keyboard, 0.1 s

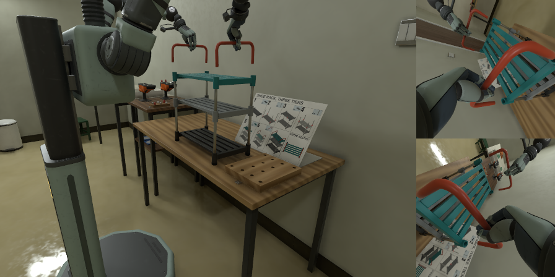R 120 -44 995, 34 93 14, -42 2 91, 0, tips 12 35 104, 19 41 105, 5 40 104, -9 36 47. L -89 -49 1301, 25 94 24, -71 1 70, 0, tips 12 -37 104, 20 -42 105, 6 -43 104, -9 -36 47. Base. Camera 1147, 0 33 94, 100 -1 0

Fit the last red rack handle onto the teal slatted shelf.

R> d1 f8 s1 e1 j1 L> d1 f8 i1 q1
